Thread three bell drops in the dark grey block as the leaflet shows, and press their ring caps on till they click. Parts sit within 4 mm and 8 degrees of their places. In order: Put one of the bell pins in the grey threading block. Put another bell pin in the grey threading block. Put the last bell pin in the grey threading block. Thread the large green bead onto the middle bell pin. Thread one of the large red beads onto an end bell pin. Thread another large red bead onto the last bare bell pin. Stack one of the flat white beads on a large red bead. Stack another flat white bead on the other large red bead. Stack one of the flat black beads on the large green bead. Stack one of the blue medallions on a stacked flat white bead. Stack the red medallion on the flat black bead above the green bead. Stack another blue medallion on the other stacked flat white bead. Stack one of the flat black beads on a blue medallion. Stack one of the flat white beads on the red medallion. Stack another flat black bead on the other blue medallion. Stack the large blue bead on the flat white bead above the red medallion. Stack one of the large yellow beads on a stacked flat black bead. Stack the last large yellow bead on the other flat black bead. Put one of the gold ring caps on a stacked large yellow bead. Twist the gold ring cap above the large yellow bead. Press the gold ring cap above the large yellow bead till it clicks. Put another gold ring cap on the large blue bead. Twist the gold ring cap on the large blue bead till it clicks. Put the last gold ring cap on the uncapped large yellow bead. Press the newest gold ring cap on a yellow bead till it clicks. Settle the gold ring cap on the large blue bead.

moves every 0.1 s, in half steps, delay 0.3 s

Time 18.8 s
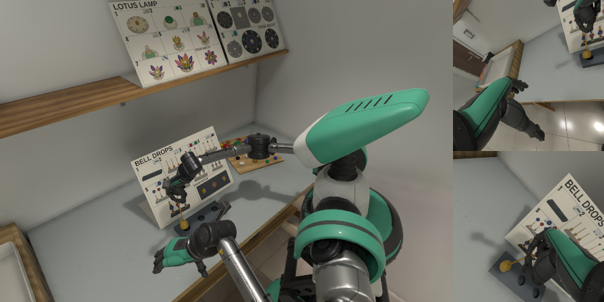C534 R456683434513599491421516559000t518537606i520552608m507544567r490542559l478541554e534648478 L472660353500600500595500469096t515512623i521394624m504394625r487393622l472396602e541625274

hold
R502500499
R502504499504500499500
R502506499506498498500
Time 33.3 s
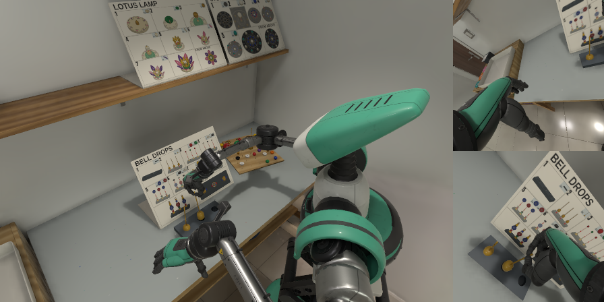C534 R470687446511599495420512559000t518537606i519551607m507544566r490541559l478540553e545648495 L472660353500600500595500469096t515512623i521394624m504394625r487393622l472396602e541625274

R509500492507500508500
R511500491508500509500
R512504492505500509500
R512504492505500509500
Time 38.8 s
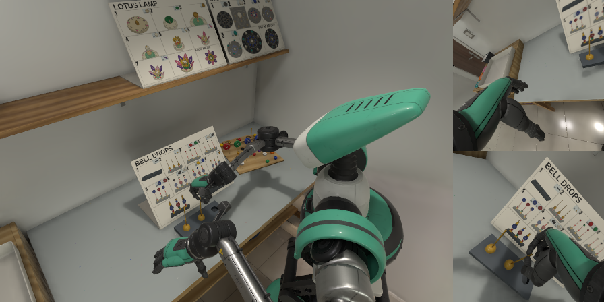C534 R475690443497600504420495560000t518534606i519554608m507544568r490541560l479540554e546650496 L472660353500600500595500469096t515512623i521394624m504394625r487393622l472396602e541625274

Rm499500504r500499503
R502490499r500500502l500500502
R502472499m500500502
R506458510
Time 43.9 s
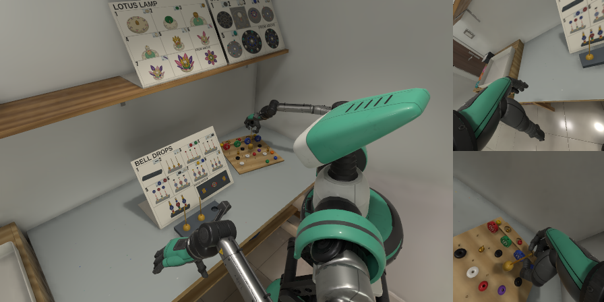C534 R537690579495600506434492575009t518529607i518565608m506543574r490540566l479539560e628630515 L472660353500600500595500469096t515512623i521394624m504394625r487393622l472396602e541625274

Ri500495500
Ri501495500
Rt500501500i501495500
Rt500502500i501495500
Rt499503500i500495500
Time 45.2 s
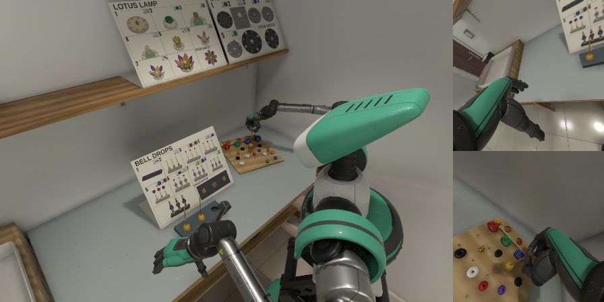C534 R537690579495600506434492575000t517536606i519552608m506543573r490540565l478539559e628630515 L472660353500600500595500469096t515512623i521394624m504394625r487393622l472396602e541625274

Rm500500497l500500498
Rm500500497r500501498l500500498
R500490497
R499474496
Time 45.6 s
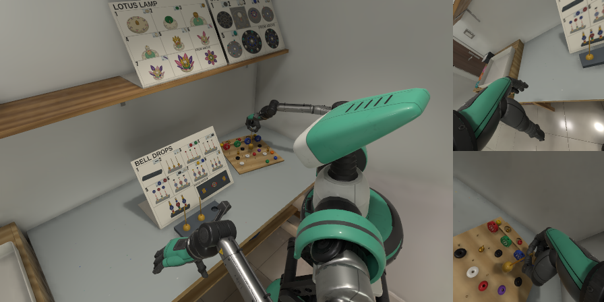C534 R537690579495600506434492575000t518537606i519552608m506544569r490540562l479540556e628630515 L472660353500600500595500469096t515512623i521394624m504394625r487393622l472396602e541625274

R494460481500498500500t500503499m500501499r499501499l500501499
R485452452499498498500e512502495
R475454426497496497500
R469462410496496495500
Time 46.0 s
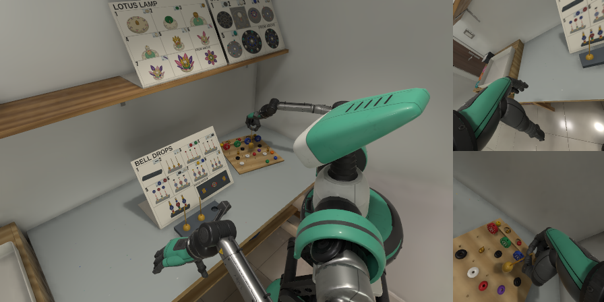C534 R537687578495600506434492575000t518537606i519552608m506544567r491541560l479540554e629630515 L472660353500600500595500469096t515512623i521394624m504394625r487393622l472396602e541625274

R465470403496494495500
R464472398496494495500
R464472398496494495500
R464474398496496495500
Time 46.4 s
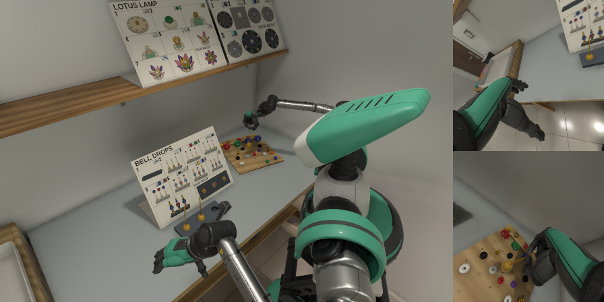C534 R532678562497600504432495573000t517537606i519552608m506545566r490542559l478541554e631630514 L472660353500600500595500469096t515512623i521394624m504394625r487393622l472396602e541625274

R461476398495496497500
R461480398493494495500
R458484398495494494500
R457488399496494495500
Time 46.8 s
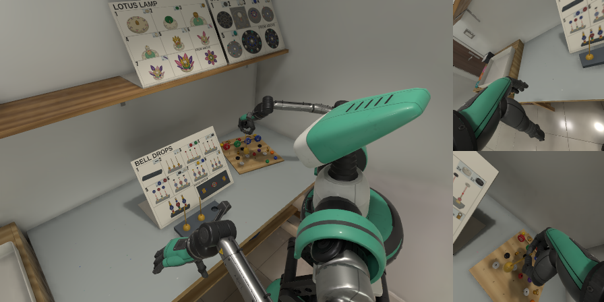C534 R525672541500600502429498571000t517537606i519552608m506545566r490542559l478541554e628630515 L472660353500600500595500469096t515512623i521394624m504394625r487393622l472396602e541625274

R454492399496494495500
R453496401495494497500
R451502402495494497500
R450506403496496495500e406520508
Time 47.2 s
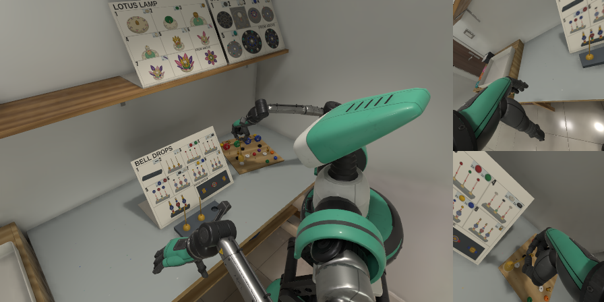C534 R516669519503600499427502568000t517537606i519552608m506545566r490542559l478541554e619632519 L472660353500600500595500469096t515512623i521394624m504394625r487393622l472396602e541625274

R448510402496496495500e399516501
R447514403495494494500e398516493
R447518406493494495500e403518487
R448520407495494497500e405518480
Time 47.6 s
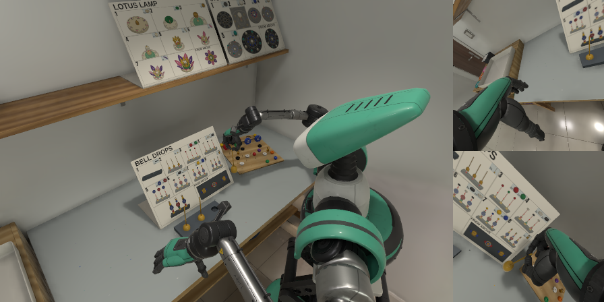C534 R506670499506600497424506565000t517537606i519552608m506545566r490542559l478541554e601637521 L472660353500600500595500469096t515512623i521394624m504394625r487393622l472396602e541625274

R448522407496494498500e406518471
R445524407497494497500e405516464
R449528412496496495500
R457534423496496498500
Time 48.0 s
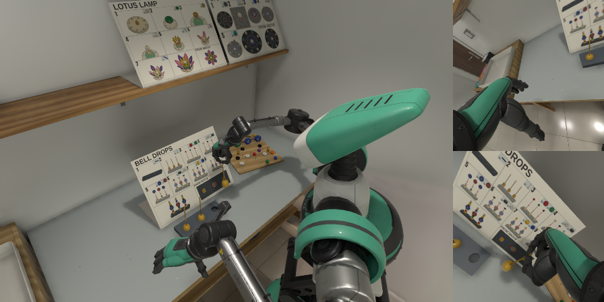C534 R496674479509599493422511562000t517537606i519552608m506545566r490542559l478541554e580640519 L472660353500600500595500469096t515512623i521394624m504394625r487393622l472396602e541625274

R468536445497498500500
R483534472497498500500
R495524491
R500512497
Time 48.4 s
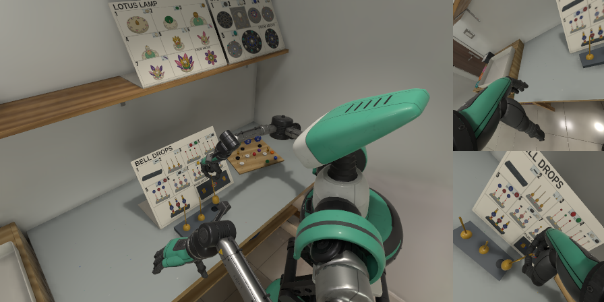C534 R486680461512599492420515559000t517537606i519552608m506545566r490542559l478541554e562644510 L472660353500600500595500469096t515512623i521394624m504394625r487393622l472396602e541625274

hold
hold
hold
hold
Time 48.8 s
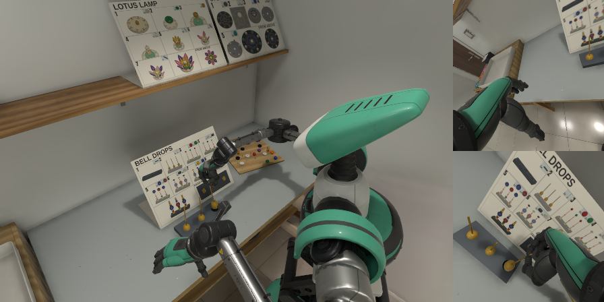C534 R484685459512599491420515558000t517537606i519552608m506545566r490542559l478541554e559647508 L472660353500600500595500469096t515512623i521394624m504394625r487393622l472396602e541625274

hold
hold
R500500500502500499500
R501506502
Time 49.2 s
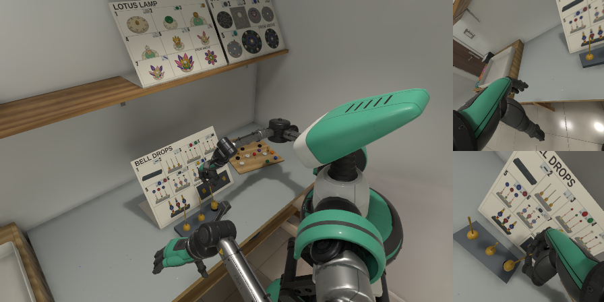C534 R484685459512599491420515558000t517537606i519552608m506545566r490542559l478541554e559647508 L472660353500600500595500469096t515512623i521394624m504394625r487393622l472396602e541625274

R500510503502500499500
R500510503503500500500
R500508500505500503500
R503506497505500506500
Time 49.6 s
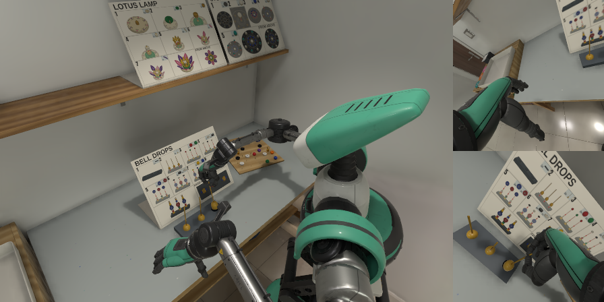C534 R485685459513599492420515558000t517537606i519552608m506545566r490542559l478541554e559647508 L472660353500600500595500469096t515512623i521394624m504394625r487393622l472396602e541625274

R505504496507500508500
R509502495507500508500
R510502494506500510500
R512502492506500510500
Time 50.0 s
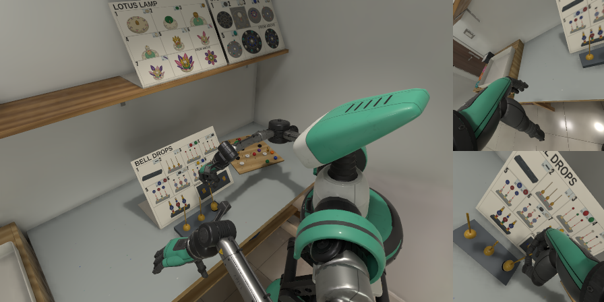C534 R485687459510599495420511559000t517537606i519552608m506545566r490542559l478541554e559648508 L472660353500600500595500469096t515512623i521394624m504394625r487393622l472396602e541625274

R511502491507500508500t501502499
R509504492507500508500
R509504492507500508500
R510504494507500508500
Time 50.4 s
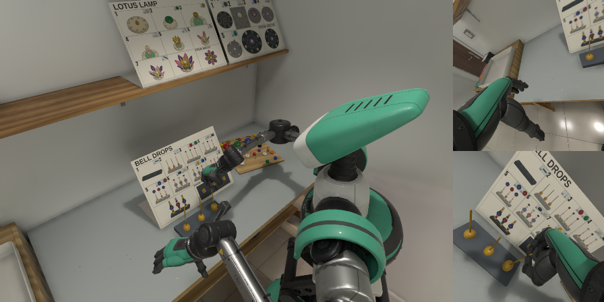C534 R486688458503600500419503559000t517537606i519552608m506545566r490542559l478541554e560648509 L472660353500600500595500469096t515512623i521394624m504394625r487393622l472396602e541625274

R510504494505500506500
R510506494504500505500e501498502
R506506495502500506500e501496502
R503504497
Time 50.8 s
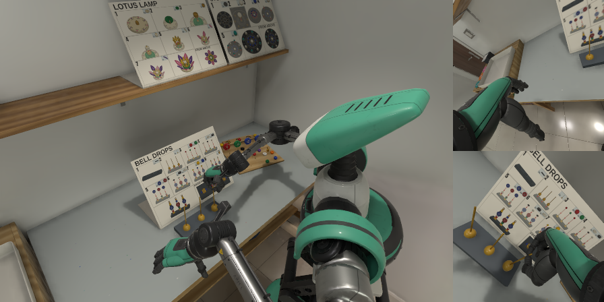C534 R488689456498600504419496559000t518537606i519552608m506545566r490542559l478541554e560649509 L472660353500600500595500469096t515512623i521394624m504394625r487393622l472396602e541625274

hold
hold
Rt500502500i500498499
Rt500501500i500499500
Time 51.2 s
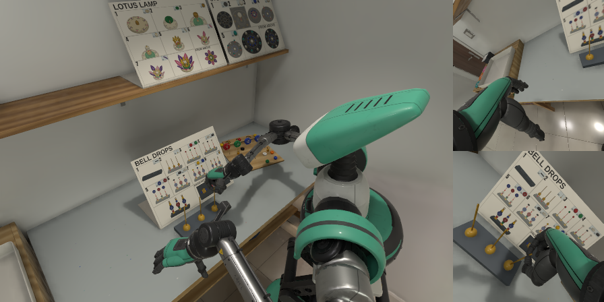C534 R489690456495600506420492559000t518537606i519552608m506545566r490542559l478541554e561649509 L472660353500600500595500469096t515512623i521394624m504394625r487393622l472396602e541625274

Rt500499500i500501500
Rt500498500i500502500
Rt500498499i500502499
Rt500497500i499503500
Rt500493501i499509500m500500502r500500502l500500501
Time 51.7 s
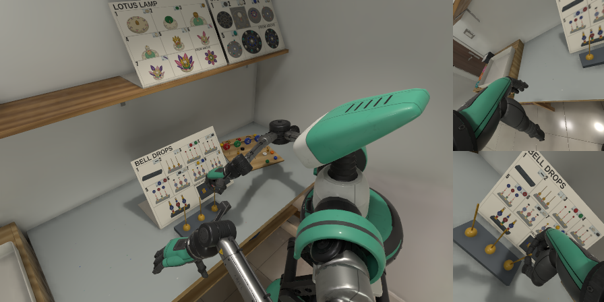C534 R489690456495600506420492559000t517536607i519552608m506545566r490542559l478541554e561649509 L472660353500600500595500469096t515512623i521394624m504394625r487393622l472396602e541625274

Rt500493501i499510500m500498504r500498503l500500502
Rt500497500i499508500m500499504r500499505l500500503
Rm500500505r500499504l500500502
R500494500r500500502l500500502
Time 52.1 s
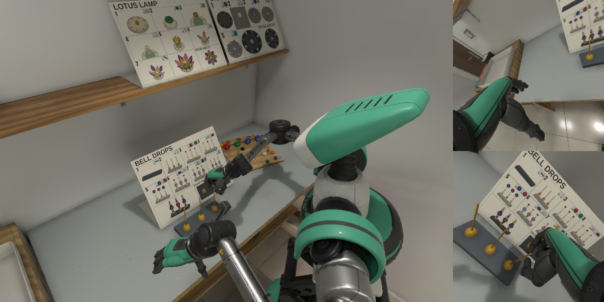C534 R489690456495600506420492559006t517530607i518559608m506544567r490541560l478541554e561649509 L472660353500600500595500469096t515512623i521394624m504394625r487393622l472396602e541625274

R500482500m500500503r500500502
R502466499l500500501
R502452499
R502448499l501500501
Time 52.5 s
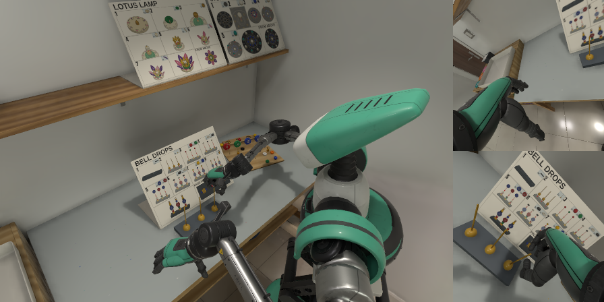C534 R489689456495600506420493559010t517529606i518565608m506544573r490540564l478541557e561649509 L472660353500600500595500469096t515512623i521394624m504394625r487393622l472396602e541625274

R500456500
R500472500l501499501
R500488500
hold
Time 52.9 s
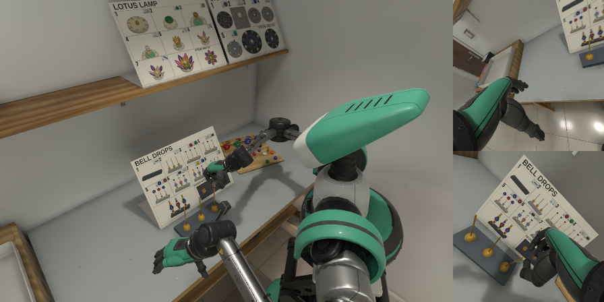C534 R489680456495600506420492559010t517529606i518565608m506543574r490540566l478540558e560646509 L472660353500600500595500469096t515512623i521394624m504394625r487393622l472396602e541625274

Rl500499501
hold
Ri500500501m500500501
Rt501496506i499506508m499501507
Rt500484515i500519516m499505525
Rt499469517i502532515m498529544
Rt500466511i504530508m498552542
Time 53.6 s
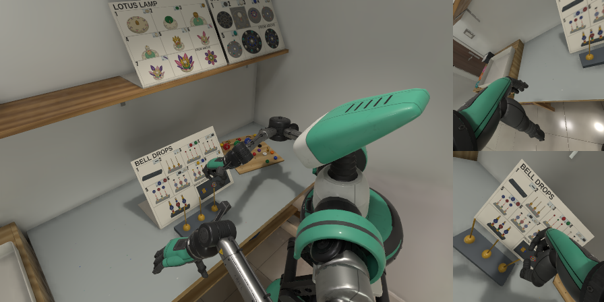C534 R489677456495600506420492559010t517529606i518565608m506543574r490540566l478539560e559644509 L472660353500600500595500469096t515512623i521394624m504394625r487393622l472396602e541625274

Rt498476503i506520501m500555525
Rt498489499i505509499m503536507
Rt498495499m502517500
hold
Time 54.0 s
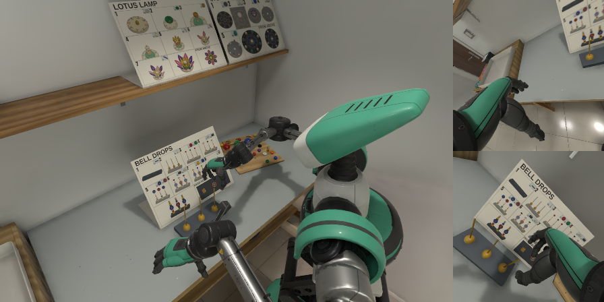C534 R489677456495600506420492559067t517501625i519597626m503569619r490540566l478539560e559645509 L472660353500600500595500469096t515512623i521394624m504394625r487393622l472396602e541625274

R505500506t499504501i500495501m501496500
R517504520t500511501i500489501m501489500
R533510540t500516501i500486501m500489500
R550516563499498498500i500489500m500489500e584492544
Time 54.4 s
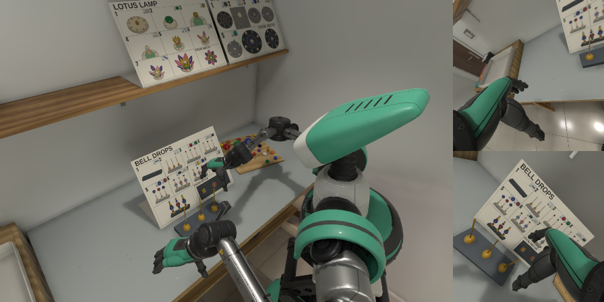C534 R489677456495600506420492559096t515489623i524605624m506606626r490540566l478539560e559645509 L472660353500600500595500469096t515512623i521394624m504394625r487393622l472396602e541625274

R564520579t500510500i500489500m500489500
R571520587t500512500i500489500m500488500
R572520588499498498500t500514500i500489500m500488500
R571522587499498496500t500511500i500489500m500488500
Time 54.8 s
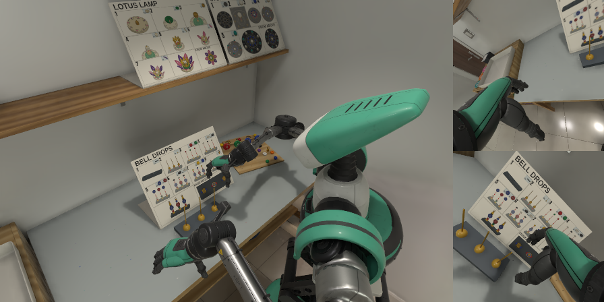C534 R495679463495600506419493559074t515503625i523591626m506594626r490540566l478539560e569644514 L472660353500600500595500469096t515512623i521394624m504394625r487393622l472396602e541625274

R571522587t500505500i500497500
R571522587499500498500t500502499i500497499m500497499r500500499l500500499
R571522590499498498500t499500500i500496500m500497500r501500500l501500500
R571520590499498498500t500503500m500496500r500500501
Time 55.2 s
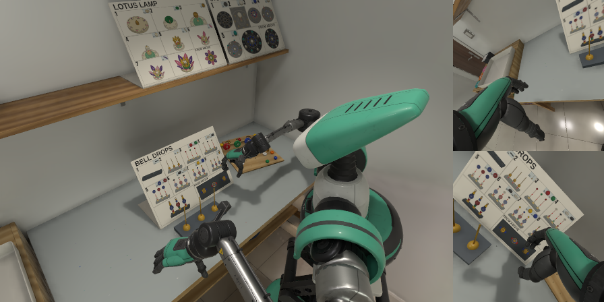C534 R510684482496600504418494558045t515517625i523577626m506579626r490540566l478539560e598641521 L472660353500600500595500469096t515512623i521394624m504394625r487393622l472396602e541625274

R572520588497498497500t500503500r500500501
R572520588t500504499m500498499r500500499e597460447
R572522588499500498500t500499500m500499500r500500499e581470447
R571522590499500498500t500500501m500501500e566472450
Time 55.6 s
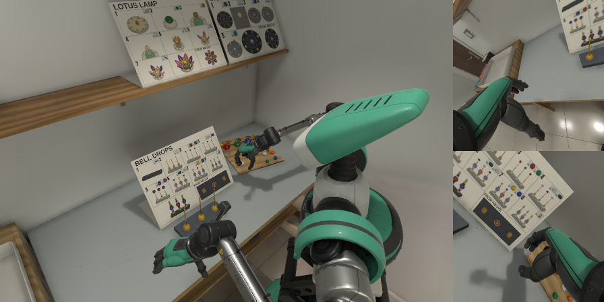C534 R524689500497600503418496557038t515519624i523572626m506573625r490540566l479539559e626631516 L472660353500600500595500469096t515512623i521394624m504394625r487393622l472396602e541625274

R571522590t500500501m500500501e551472455
R569524588499498498500e538474461
R568526584499498498500e525478470
R562534576e512484484
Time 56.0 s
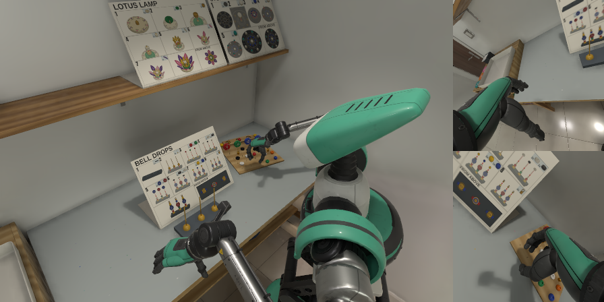C534 R539693519499600502417498556035t515521624i523571626m506571625r490540566l479539560e643624506 L472660353500600500595500469096t515512623i521394624m504394625r487393622l472396602e541625274

R550538563e503492495
R530536537499500498500
R515530517
hold
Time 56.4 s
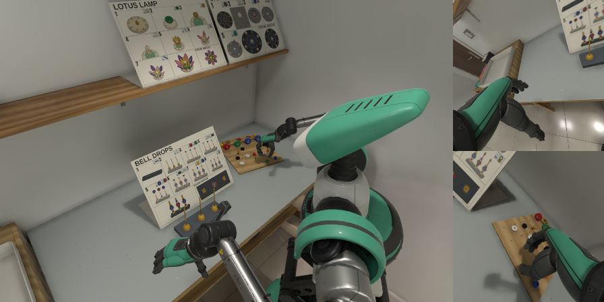C534 R553699536499600501417499555034t515522625i523571626m506571626r490540566l479539560e649619500 L472660353500600500595500469096t515512623i521394624m504394625r487393622l472396602e541625274

R501504502
hold
hold
hold
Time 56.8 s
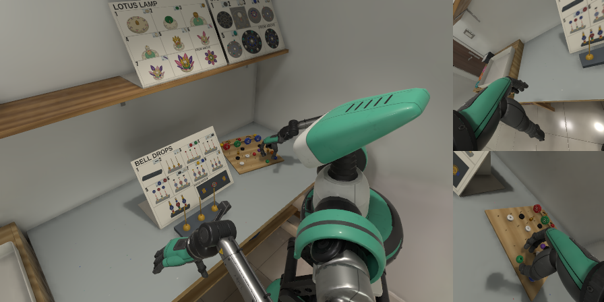C534 R557705542500600500417500555034t515522625i523571626m506571626r490540566l479539560e648619500 L472660353500600500595500469096t515512623i521394624m504394625r487393622l472396602e541625274

R499512498
R499524498
R498530501
R498530501
